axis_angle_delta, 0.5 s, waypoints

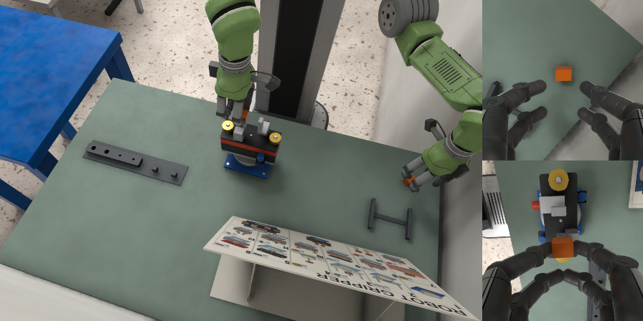R 495 -41 988, 1 0 -100, 100 -3 1, 18, tips 18 -16 146, 18 17 146, -18 6 143, -18 -5 143. L 465 424 864, 0 0 -100, -53 85 0, 38, tips 18 27 146, 18 -27 146, -18 -27 147, -18 27 147. Base. Camera 933 111 1603, -46 -15 -88, -30 95 -1

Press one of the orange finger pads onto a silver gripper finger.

right position: -0.1 0.1 -1.2; rotation: -0.15 0.99 0.04 0.7; gripper: 0.2; thumb: 0.1 1.4 -0.6; index: -0.1 -2.0 -0.8; middle: 0.0 -0.8 -0.4; ring: 0.0 0.8 -0.4
left position: 0.0 0.0 0.0; gripper: 3.8; thumb: 0.0 -0.1 0.0; index: 0.0 -0.1 0.0; middle: 0.0 0.0 0.0; ring: 0.0 0.0 0.0
base: 0.0 0.0 0.0
